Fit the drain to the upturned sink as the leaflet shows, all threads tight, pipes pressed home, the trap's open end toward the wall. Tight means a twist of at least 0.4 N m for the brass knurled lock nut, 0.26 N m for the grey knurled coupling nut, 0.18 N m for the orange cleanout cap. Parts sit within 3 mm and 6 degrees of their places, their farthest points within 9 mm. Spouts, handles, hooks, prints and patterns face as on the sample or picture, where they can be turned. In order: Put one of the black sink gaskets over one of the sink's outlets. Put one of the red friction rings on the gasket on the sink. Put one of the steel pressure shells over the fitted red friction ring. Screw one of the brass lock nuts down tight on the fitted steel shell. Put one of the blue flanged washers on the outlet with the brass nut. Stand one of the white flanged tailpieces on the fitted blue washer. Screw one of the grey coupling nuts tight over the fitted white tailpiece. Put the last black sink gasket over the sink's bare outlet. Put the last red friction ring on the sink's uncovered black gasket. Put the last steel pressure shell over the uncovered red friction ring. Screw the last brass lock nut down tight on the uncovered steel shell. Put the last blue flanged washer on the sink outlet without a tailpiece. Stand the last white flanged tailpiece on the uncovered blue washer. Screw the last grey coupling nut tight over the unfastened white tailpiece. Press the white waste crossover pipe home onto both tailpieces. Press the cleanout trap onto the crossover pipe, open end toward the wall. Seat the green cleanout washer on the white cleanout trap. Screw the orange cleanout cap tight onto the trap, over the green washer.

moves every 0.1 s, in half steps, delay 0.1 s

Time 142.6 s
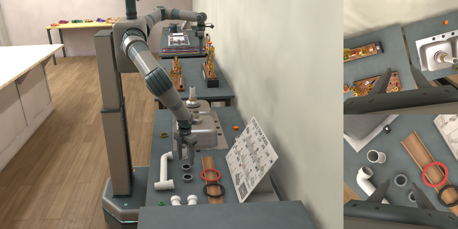C525 R514731600500600500569500428075e486599552 L555640836500600500490500401067e479566872

R500546500
R500558500500498500500
R499556499
R499542501
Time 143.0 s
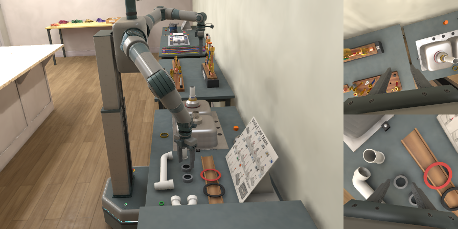C525 R514737600500600500569500428075e489603554 L555640836500600500490500401067e479566872

R499524501
hold
hold
R499500499
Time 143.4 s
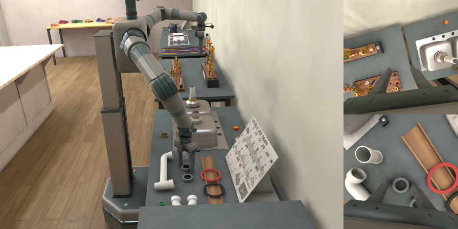C525 R514743600500600500570500428075e491606556 L556640836500600500490500401067e479566872

R499500499500500500460
R499500499500500500460
R499498499500500500460
R499498499500500500490
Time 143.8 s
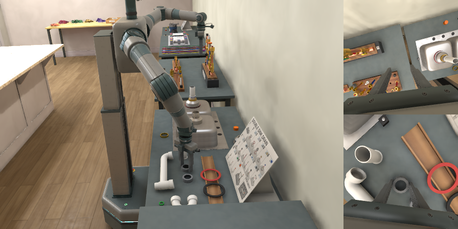C525 R514743600500600500570500428055e491607556 L555640836500600500490500401067e479566872

R497498500500500500490
R497498500500500500490
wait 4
R500484500
R500464503
R501430510500498500500
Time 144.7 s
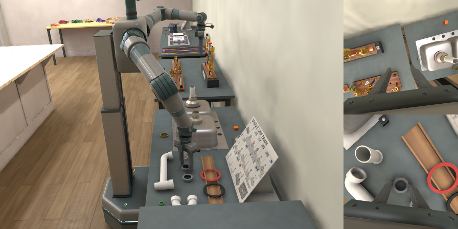C525 R514743600500600500570500428055e491606556 L556640836500600500490500401067e479566872

R502404526500496500500
R504388548500490500500
R507386572500486500500e510460496
R509392592500482500500
